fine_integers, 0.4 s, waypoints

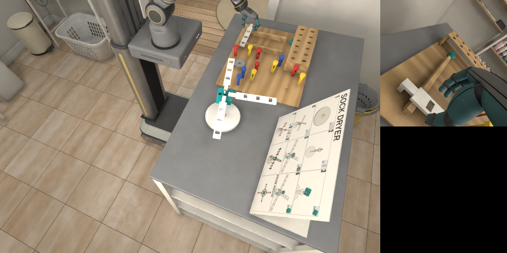R 406 255 915, 0 0 -100, 100 0 0, 41, tips 12 12 105, 18 66 105, 3 66 106. Base. Camera 595 -787 1717, -26 43 -87, 91 40 -7
40613,25473,91527,22166,22254,53,4102,1239,1228,10452,1775,6568,10523,296,6612,10562,0,0,0

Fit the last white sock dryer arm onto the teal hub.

40580,25560,89581,22168,22260,52,2823,1239,2078,10452,1775,5718,10523,296,5713,10562,0,-7,-2
